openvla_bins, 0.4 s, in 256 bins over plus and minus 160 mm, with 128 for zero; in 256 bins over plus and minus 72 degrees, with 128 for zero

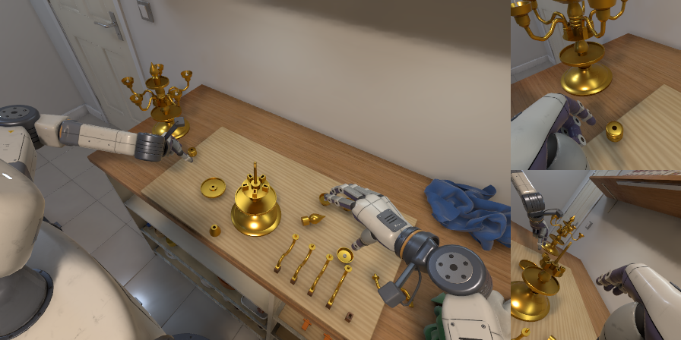R 187 108 593, -26 23 94, -43 -90 10, 96, tips 15 -12 123, 21 106 124, 4 106 125, -13 107 122, -28 104 102. L -246 -62 962, 42 37 83, 56 61 -56, 49, tips 15 -3 125, 15 -90 125, 6 -44 74, -10 -40 66, -21 -39 60. Base. Camera 1603, -1 -67 -74

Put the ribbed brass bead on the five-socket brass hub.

128 128 128 128 128 128 255 128 128 128 128 128 128 128 128 128 128 128 128 128 128 128 113 123 145 128 124 123 129 128 128 128 128 128 128 128 128 128 128 128 128 128 128 128 128 128 128
